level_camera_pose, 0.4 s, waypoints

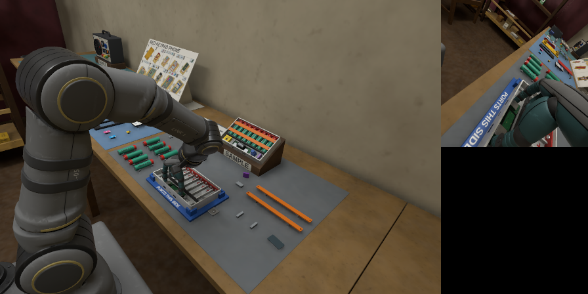R -106 476 564, -5 99 -9, -68 3 73, 41, tips 13 4 105, 13 77 106, 6 38 52. Base. Camera 508, 3 52 86, 100 -6 0
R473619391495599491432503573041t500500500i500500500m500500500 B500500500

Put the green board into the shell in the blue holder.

R473619392496600492431503573026t501509500i500489500m500500501
